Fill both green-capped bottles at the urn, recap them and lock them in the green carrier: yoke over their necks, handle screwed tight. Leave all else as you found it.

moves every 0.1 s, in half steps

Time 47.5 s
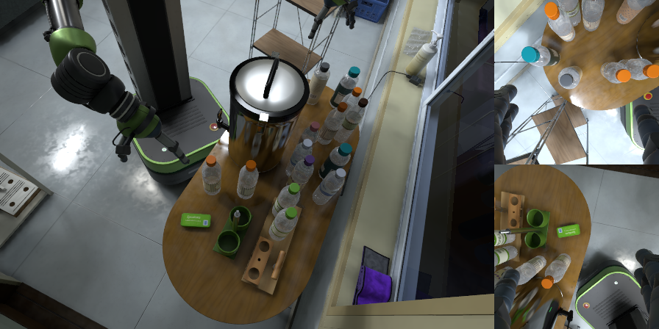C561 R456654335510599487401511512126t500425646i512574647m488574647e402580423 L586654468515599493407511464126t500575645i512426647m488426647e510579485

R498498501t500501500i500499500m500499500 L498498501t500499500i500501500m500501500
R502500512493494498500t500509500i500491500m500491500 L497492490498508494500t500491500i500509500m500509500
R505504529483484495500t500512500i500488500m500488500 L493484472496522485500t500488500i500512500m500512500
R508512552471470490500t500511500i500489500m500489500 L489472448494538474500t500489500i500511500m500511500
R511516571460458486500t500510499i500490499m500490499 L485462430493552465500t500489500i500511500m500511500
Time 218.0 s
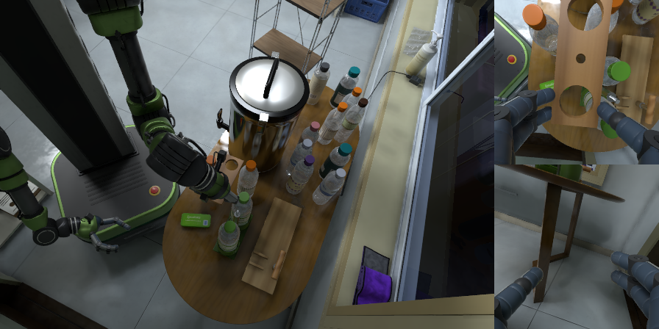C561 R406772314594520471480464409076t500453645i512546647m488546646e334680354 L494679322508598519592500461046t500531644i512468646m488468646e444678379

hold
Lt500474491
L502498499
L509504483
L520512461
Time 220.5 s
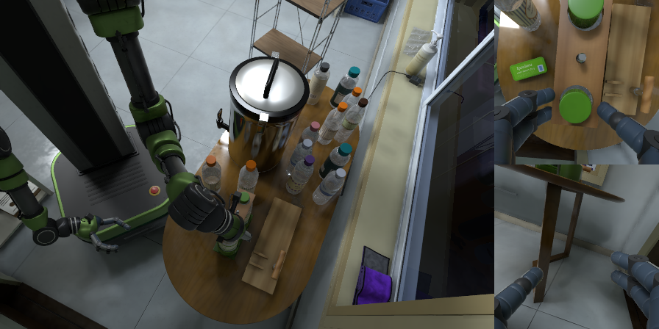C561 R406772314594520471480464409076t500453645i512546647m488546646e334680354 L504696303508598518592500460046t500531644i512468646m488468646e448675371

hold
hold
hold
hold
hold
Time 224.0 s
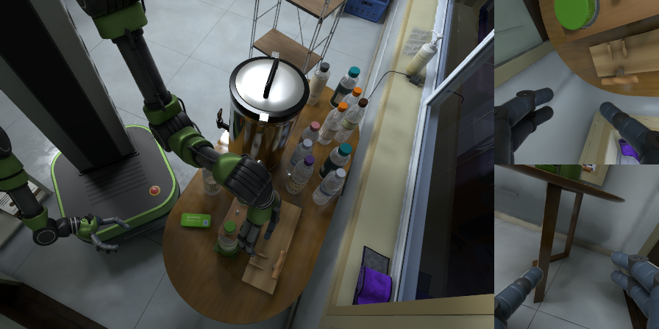C561 R406772314594520471480464409076t500453645i512546647m488546646e334680354 L523685292500585447569538561052t500535645i512466646m488466646e461672368

L537514488471432518500
L538518490471432518500
L537520491474432518500
L537524491474430518500
L535526493477430519500
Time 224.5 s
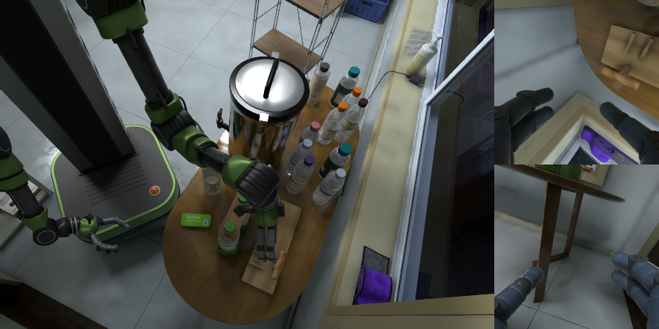C561 R406772314594520471480464409076t500453645i512546647m488546646e334680354 L532689289520574436525560576052t500535645i512466646m488466646e462672369

L533528494479430519500
L532528495482430519500
L530532496482428519500
L527534496485428520500
L526536497487428518500
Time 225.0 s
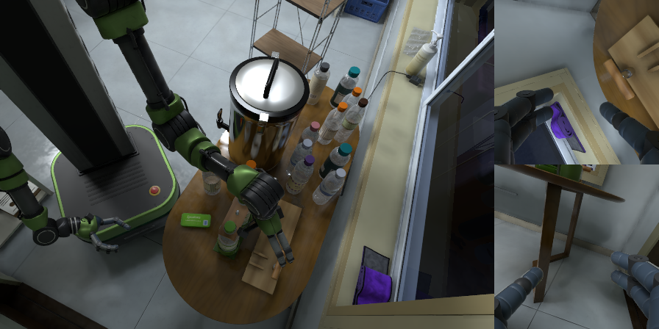C561 R406772314594520471480464409076t500453645i512546647m488546646e334680354 L539696288542570443476569568052t500535645i512466646m488466646e463671368

L523536497489428519500
L519538498491428520500
L517540499495428522500
L513546500499428521500
L508552501502436519500
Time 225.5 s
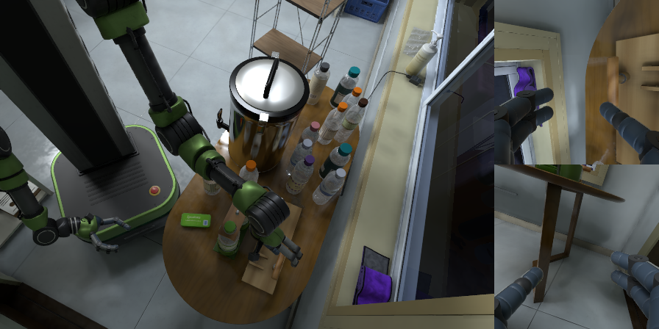C561 R406772314594520471480464409076t500453645i512546647m488546646e334680354 L544705288555575464439566544052t500535645i512466646m488466646e467668363

L504558502503456513500
L501558502501478507500
L500542503
hold
L498504501500500500500
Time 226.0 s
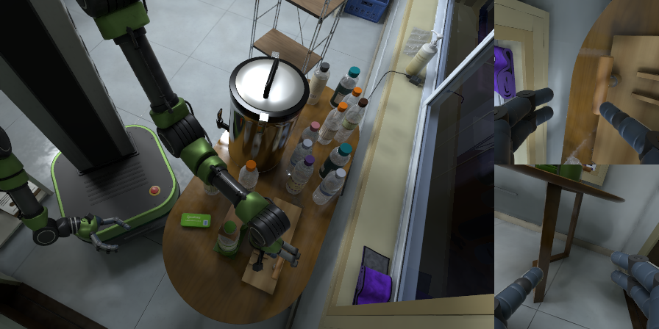C561 R406772314594520471480464409076t500453645i512546647m488546646e334680354 L544715288557579476428562531052t500535645i512466646m488466646e468666361

L498498501
hold
L500502500
L501522502
L502544503
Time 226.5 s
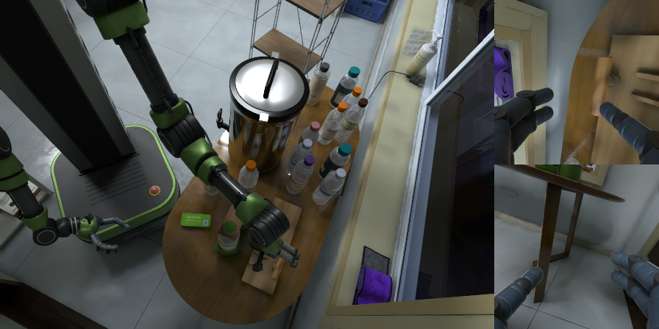C561 R406772314594520471480464409076t500453645i512546647m488546646e334680354 L545717288556579476428561532052t500535645i512466646m488466646e468666361

L501558504
L500560503
L498554501
L498544501
L498528501
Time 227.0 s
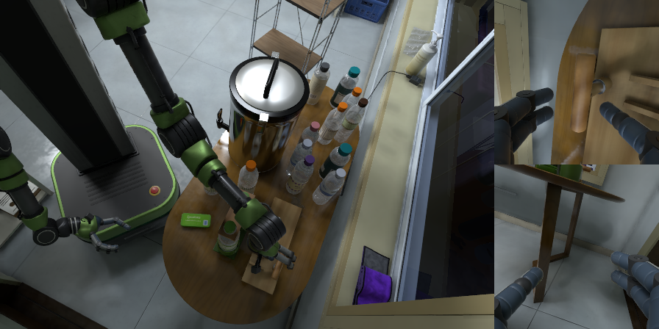C561 R406772314594520471480464409076t500453645i512546647m488546646e334680354 L545730289556579476428561532052t500535645i512466646m488466646e468666360

hold
hold
Lt500495500i500505500m500505500
Lt500488500i500512500m500512500
Lm500512500
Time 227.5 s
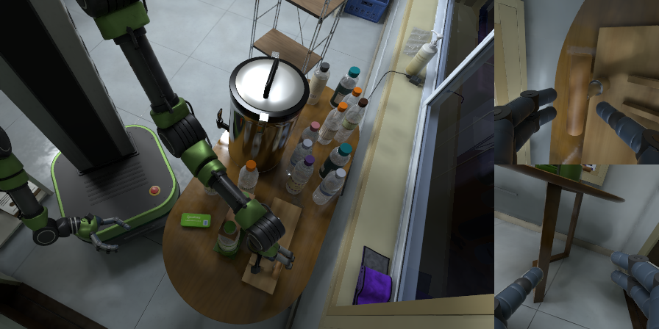C561 R406772314594520471480464409076t500453645i512546647m488546646e334680354 L545731289556579476428561532038t500528645i512472646m488473647e469666360

Lt500488500i500512500m500512500
Lt500489500i500512500m500512500
Lt500497499i500502499m500503499
Lt500488496i500509497m500510497
Lt500499500i500502500m500501500
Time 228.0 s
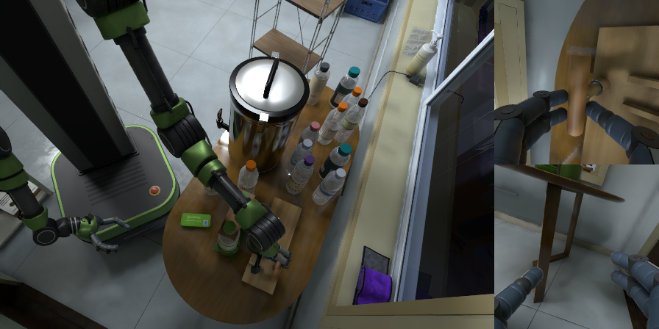C561 R406772314594520471480464409076t500453645i512546647m488546646e334680354 L545731289556579476428561532016t500517644i512483645m488484646e469666360

Lt500489497i500509498m500509498
Lt500481492i500516495m500516494
Lt500474486i500521491m500522490
hold
Lt500475487i500521491
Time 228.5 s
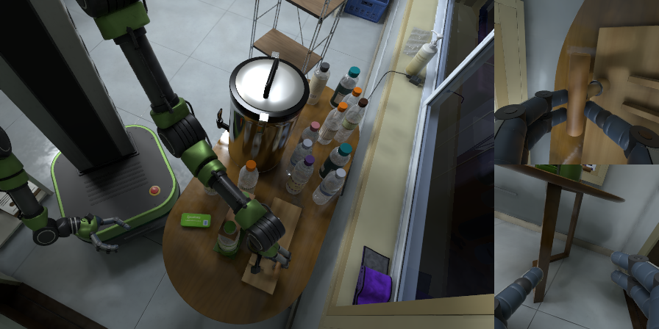C561 R406772314594520471480464409076t500453645i512546647m488546646e334680354 L545731289556579476428561532013t500515644i512484646m488485646e469666360

Lt500476488
hold
hold
L498496501
R500494500e502494499 L498492501
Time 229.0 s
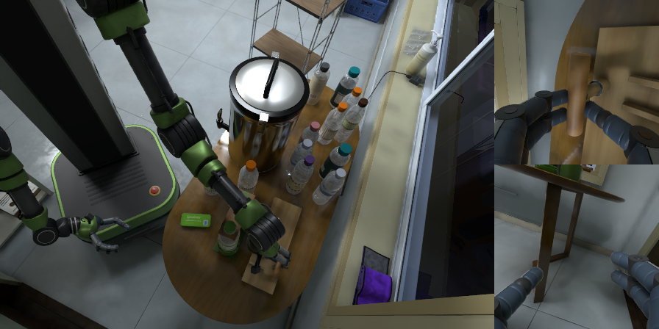C561 R406772314594520471480464409076t500453645i512546647m488546646e334680354 L545730289556579476428561531013t500515644i512484646m488485646e469666360

R500484500e502486499 L498482501e502484499
R500472500e502472499 L500470500e502472499
R498460501e502460499 L500458500e502460499
R498450501e498452501 L498448501e502452499
R498440501e496448508 L498438501e500448500
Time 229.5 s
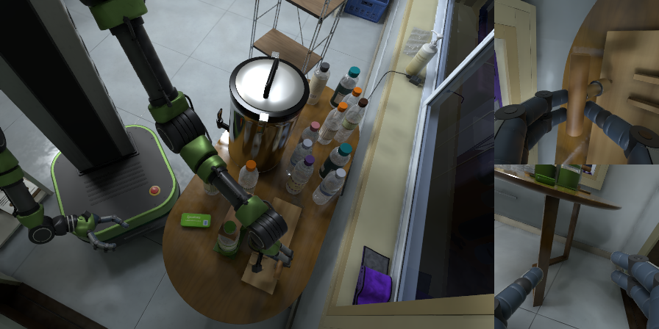C561 R406766314594520471480464409076t500453645i512546647m488546646e334674354 L545724289556579476428561531013t500515644i512484646m488485646e469660360

R500436500e494446512 L498436501e500448500
R500438500e496446511 L498436501e500448500
R500442500e498448504 L498442501e500448500
R498448501e500448497 L498448501e502448499
R498448501e502448496 L500448500e502446499
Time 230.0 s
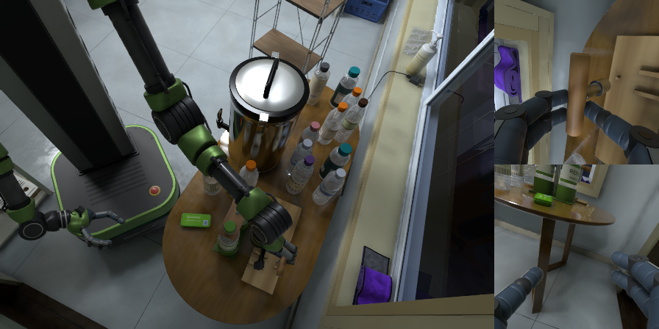C561 R406752314594520471480464409076t500453645i512546647m488546646e333662356 L545711289556579476428561532013t500515644i512484646m488485646e468649361

R498448501e500448497 L500446500e502446499
R500448500e500448497 L500446500e502446499
R500446500e500448500 L498444501e500448500
R500448500e500448497 L498446501e500448500
R498446501e500448500 L498444501e500448500
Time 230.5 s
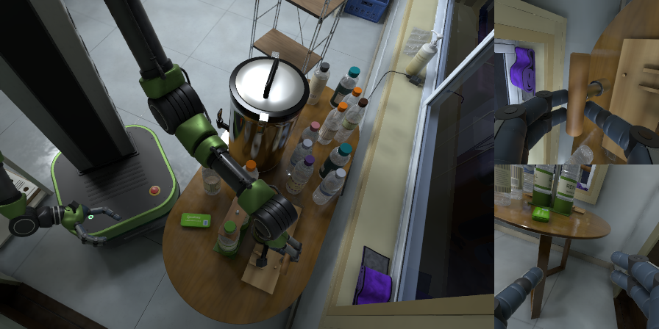C561 R406742314594520471480464409076t500453645i512546647m488546646e333651356 L545700289556579476428561532013t500515644i512484646m488485646e468638361

R498448501e500448497 L498448501e500448500
R498446501e500448500 L498446501e500448500
R498446501e500448500 L498446501e500448500
R498450501e502448496 L498448501e502448499
R498450501e502448493 L498448501e502448499
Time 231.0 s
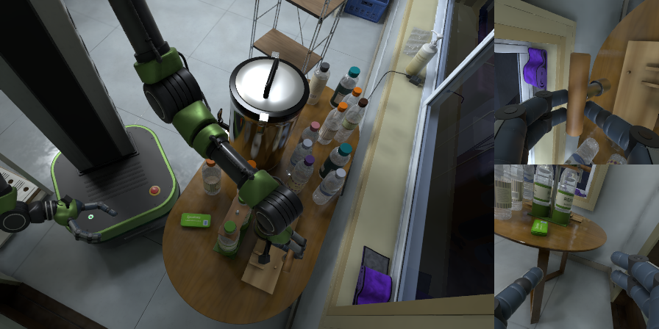C561 R406730315594520471480464409076t500453645i512546647m488546646e333640357 L545688289556579476428561532013t500515644i512484646m488485646e468627361

R500448500e502448496 L498446501e502446499
R500446500e500448497 L498444501e502446499
R500446500e500448500 L498444501e502446499
R498448501e500448500 L498446501e502448499
R498448501e500450497 L498448501i500522490m500522490e502448499
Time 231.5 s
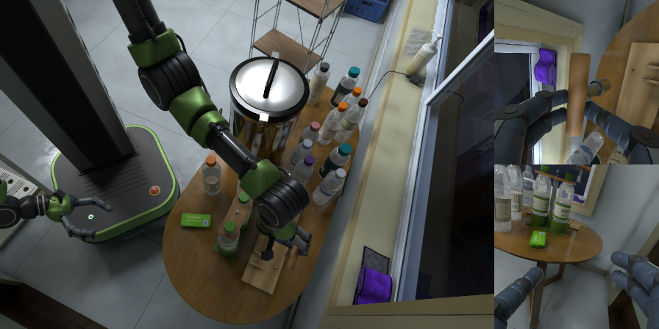C561 R406718314594520471480464409076t500453645i512546647m488546646e333629356 L545677289556579476428561532013t500515644i512484646m488485646e468615361

R498452501e502450493 L498450501e502448499
R498458501e508450484 L498458501e502446499
R500470500e506460482 L498468501e502456499
R500482500e506476488 L498480501e502472499
R500492500
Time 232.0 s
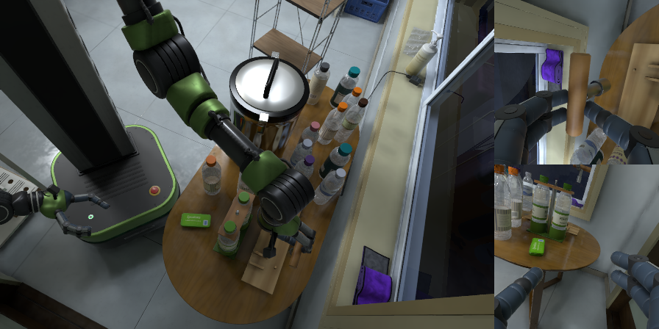C561 R406712314594520471480464409076t500453645i512546647m488546646e334619354 L545670289556579476428561532013t500515644i512484646m488485646e468606361

hold
hold
R523492497504504502500t500505500i500495500m500495500 L484494512500510500500
R552486492509508505500 L472494525500520500500
R586478485516514508500 L454492542500534500500t500477489
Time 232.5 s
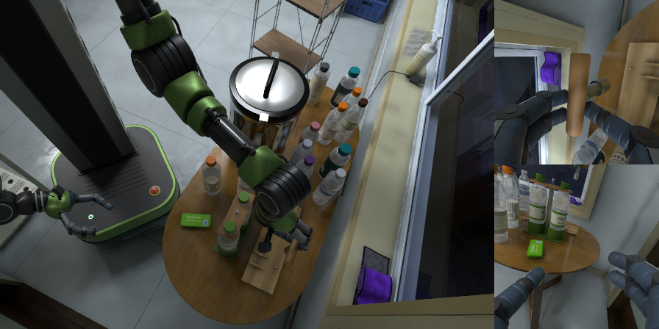C561 R411710313592523469478466408069t500457645i512543647m488542646e333619354 L542670291554579472430561537013t500515644i512484646m488485646e467607363

R607474484520518509500t500505500i500497500m500496500 L445488549499540498500
R620470481523522510500t500501500i500499500m500499500 L437488556500546500500
R627470480523522510500 L435488557500546500500
R627470480524522511500 L435488557500548500500
R629468479524520511500 L435490557500548500500
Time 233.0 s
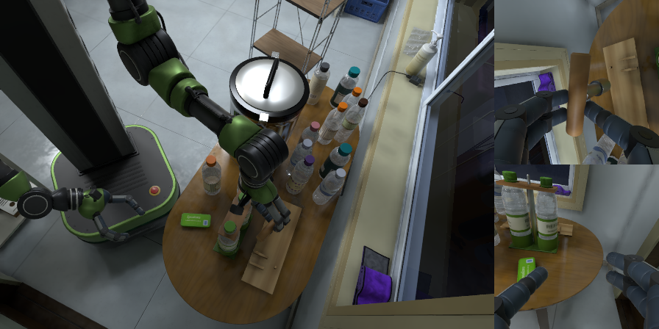C561 R437705308584536460465480408065t500458645i512541647m488541646e334619349 L529667302542579455446561558013t500515644i512485646m488485646e455615377

R629468479524520511500 L435492557500548500500
R629468479524520511500 L437494558500546500500
R627470480524522511500 L435500557500546500500
R627470480524522511500 L438506554500544500500
R626470479523520510500 L451516544500536500500
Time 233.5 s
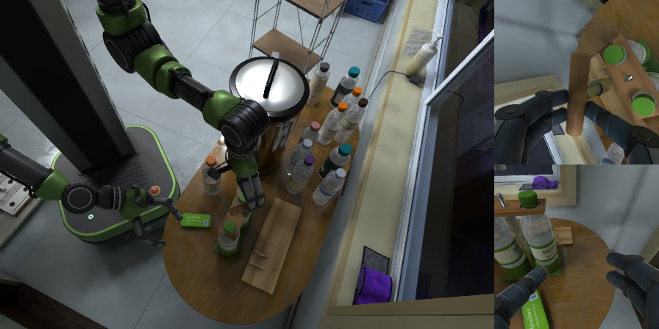C561 R465699303574550455452492413065t500458645i512541647m488541646e349618341 L515668314524579443469561573013t500515644i512485646m488485646e444619390

R621472478523520510500 L465522530500526500500
R603480479519516508500 L480520516
R585488481513512507500
R563498483508506504500 L497502502
R549504484
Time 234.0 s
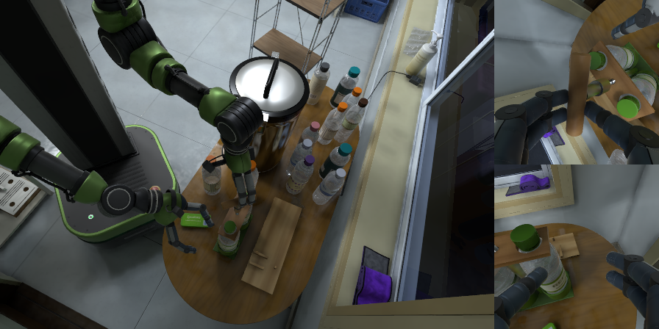C561 R485697299567558454444500417065t500458645i512541647m488541646e371612334 L512671317519579442475561575013t500515644i512485646m488485646e440619393

R530506489
R513502494
hold
hold
hold
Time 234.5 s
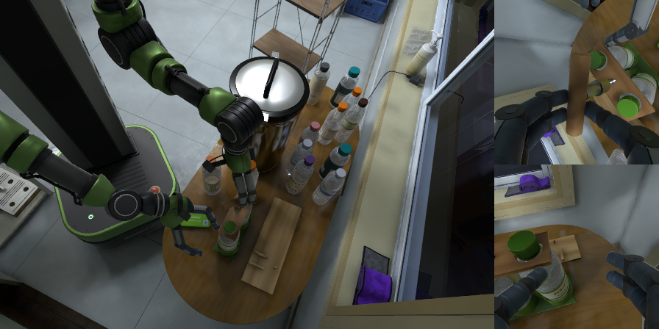C561 R488698298567558454444500417065t500458645i512541647m488541646e379609331 L512671317519579442475561575013t500515644i512485646m488485646e440619393

hold
L498502501496500501500
L500508503494500502500
L498514504
L497518502
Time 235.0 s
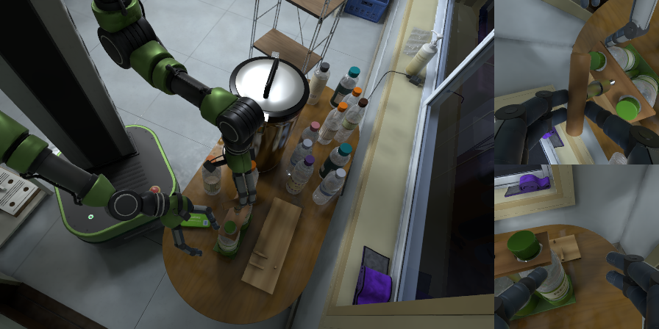C561 R488698298567559455444500417065t500458645i512541647m488541646e379609331 L512673317519578440474563573013t500515644i512485646m488485646e440619393

L498520501
L498520501
L498514501
hold
Li500523489
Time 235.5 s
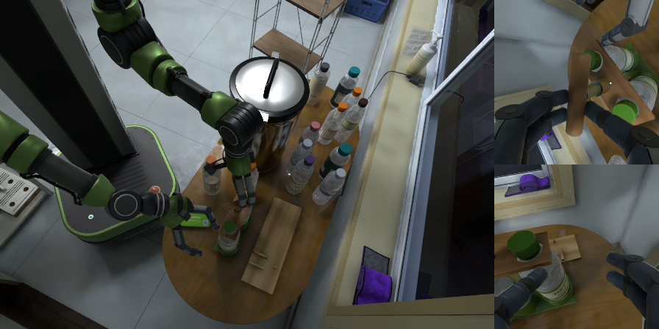C561 R488698298567559455444500417065t500458645i512541647m488541646e379609331 L512676317519578440474563573013t500515644i512485646m488485646e440619394

hold
hold
hold
hold
L497496500
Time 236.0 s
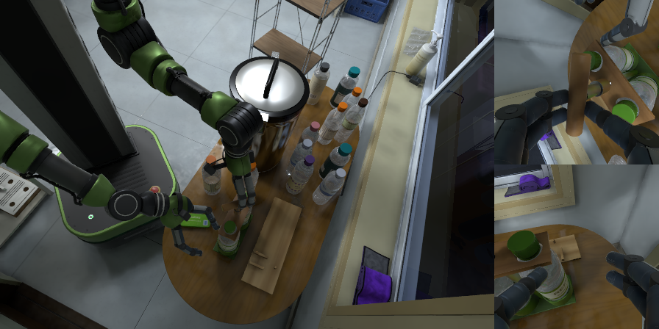C561 R488698298567559455444500417065t500458645i512541647m488541646e379609331 L512676317519578440474563573013t500515644i512485646m488485646e440619394

hold
hold
L497502500
L497510500
L496514501
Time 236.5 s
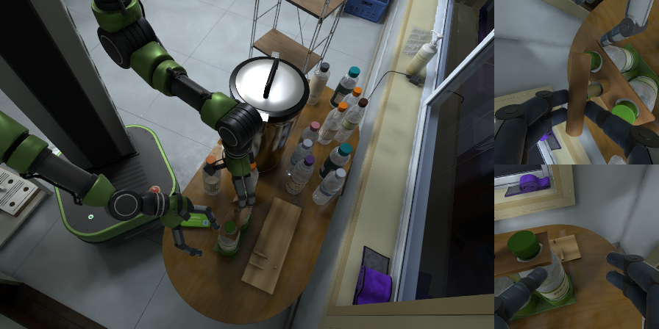C561 R488698298567559455444500417065t500458645i512541647m488541646e379609331 L512677317519578440474563573013t500515644i512485646m488485646e440619393

L496514501
L497510500
L497504500
hold
hold
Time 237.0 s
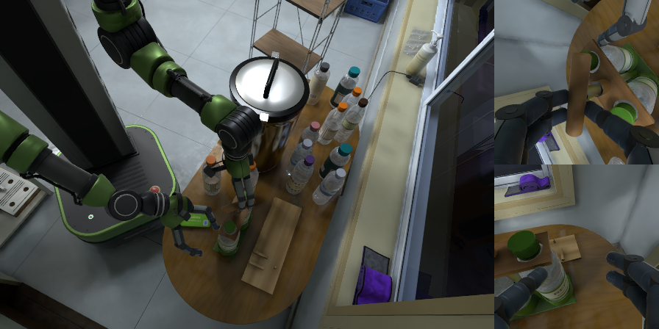C561 R488698298567559455444500417065t500458645i512541647m488541646e379609331 L512679317519578440474563573013t500515644i512485646m488485646e440619393

Lt500483493i500517492m500517493
Lt500494498i500506498m500506498
Lt500501500i500499500m500499500
Lt500502500i500498500m500498500
Lt500503500i500497500m500497500
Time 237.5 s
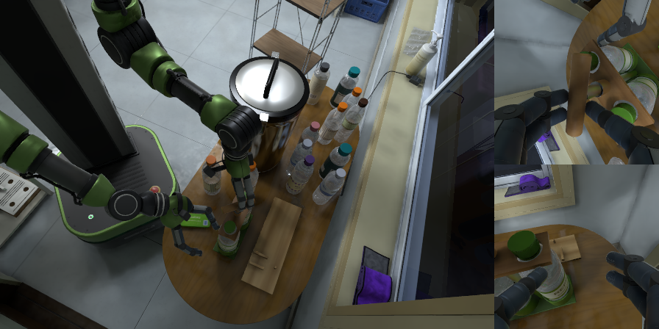C561 R488698298567559455444500417065t500458645i512541647m488541646e379609331 L512679317519578440474563573018t500518645i512483646m488483646e440619393

Lt500504500i500496500m500496500
L498498501t500514500i500487500m500487500
Lt500522500i500480500m500480500
Lt500518500
Lt500510500
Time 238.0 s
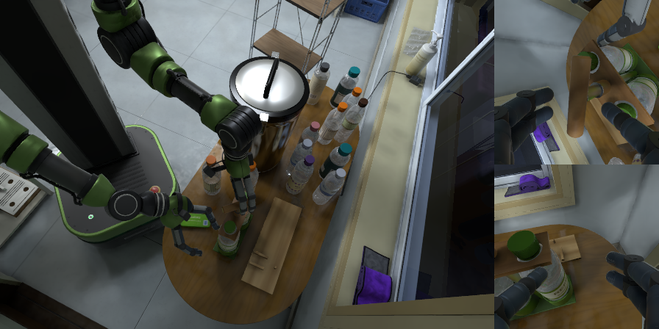C561 R488698298567559455444500417065t500458645i512541647m488541646e379609331 L512679317518578440474563573057t500538645i512464646m488464646e440619393

Li500495500m500495500
Lt500501501
L497494500t500504501i500496501m500496501
L488470494502500499500t500512500i500488500m500488500
L483446488503500498500t500514500i500486500m500486500
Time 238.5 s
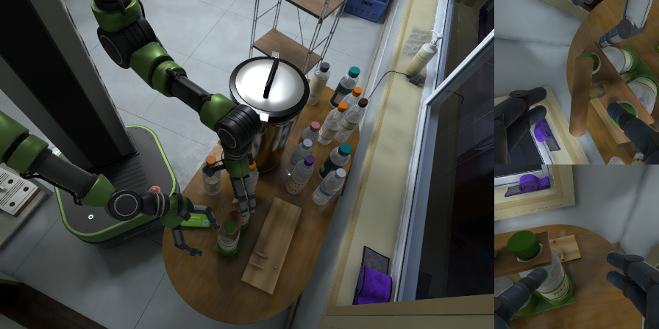C561 R488698298567559455444500417065t500458645i512541647m488541646e379609331 L511676317519578440475563574073t500546646i512456647m488456647e440619394

L503446488
L531462491
L553482486502502499500
L556494473
L545498451
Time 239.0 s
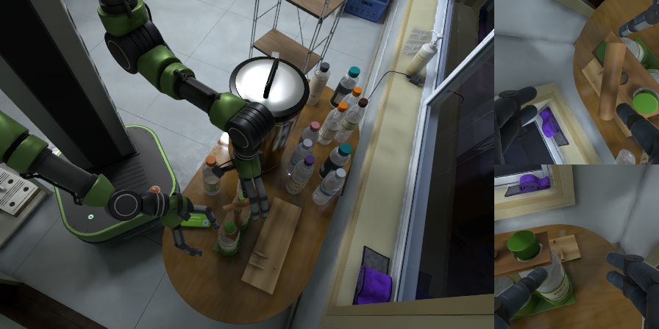C561 R488698298567559455444500417065t500458645i512541647m488541646e379608331 L518671313519579441476562575090t500555645i512447647m488448647e445619389

L530498432
L502496422
L476496425t500498500
L445498441t500497500
L427498463
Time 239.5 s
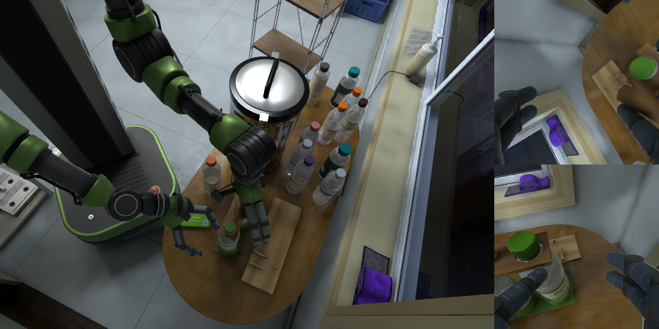C561 R488698298567559455444500417065t500458645i512541647m488541646e379609331 L516671298519579441476562575090t500554645i512447647m488448647e451617381

L418498496
L422500527t500499501
L438502554
L462502574t500502500
L494502582t500504500
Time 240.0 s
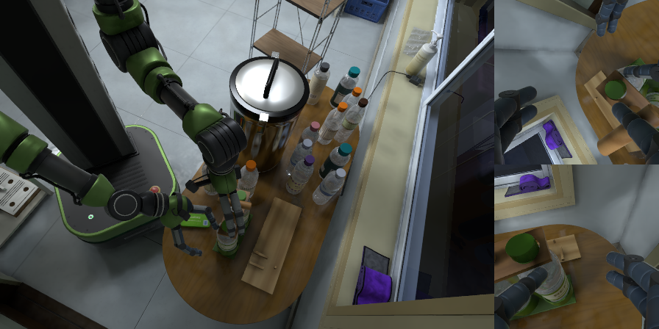C561 R487698298567559455444500417065t500458645i512541647m488541646e379609331 L503670305519579441476562575085t500550646i512447647m488448647e442619390

L522502579t500505499
L553500560t500505499
L570498536t500505499
L579498503
L574498474t500502500
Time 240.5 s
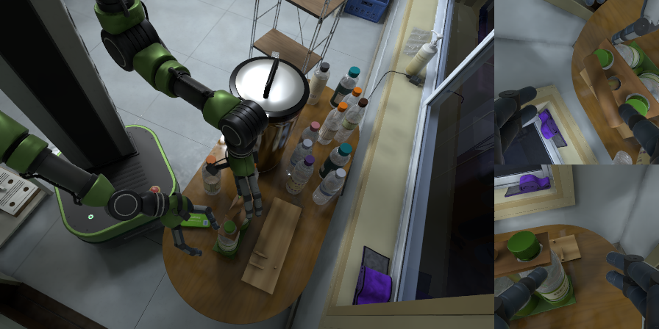C561 R488698298567559455444500417065t500458645i512541647m488541646e379608331 L515671314519578441476562575092t500557645i512447647m488448647e442619391

L555498444
L529498428t500498501
L496498421
L467496427t500496501
L439496446t500495500
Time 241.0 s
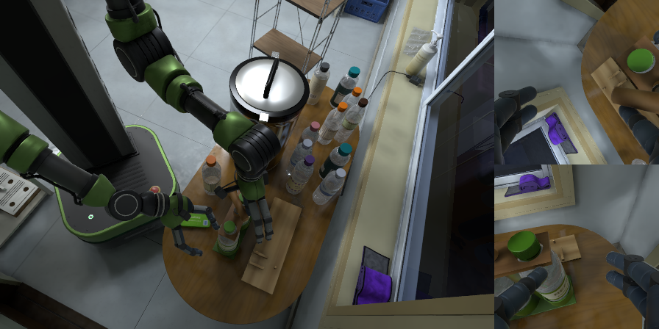C561 R488698298567559455444500417065t500458645i512541647m488541646e379609331 L518671299519579441476562575092t500557646i512447647m488448647e451617381

L423498472
L418498506t500497500
L423500536
L443500561
L469502576t500502500
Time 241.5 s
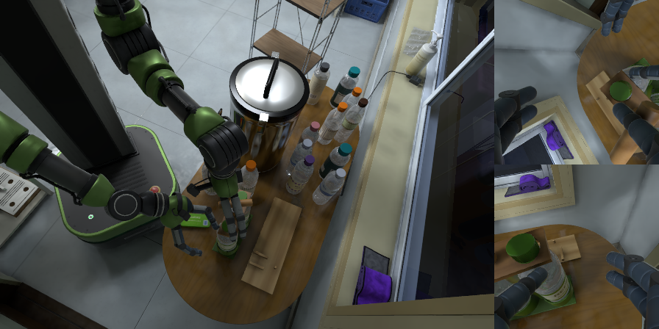C561 R487698298567559455444500417065t500458645i512541647m488541646e379609331 L504670303519579441476562575085t500550646i512447647m488448647e443619388

L504502582t500504500
L533502576t500505500
L559500555
L574500528500498500500t500504499
L578498492t500503499
